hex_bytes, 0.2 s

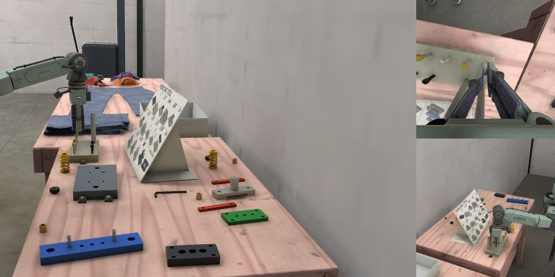R -476 416 1713, 0 100 0, -37 0 93, 7. Base. Camera 497, 1 25 97, 100 -4 0

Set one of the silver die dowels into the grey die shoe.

82C754685800800800F61800800800
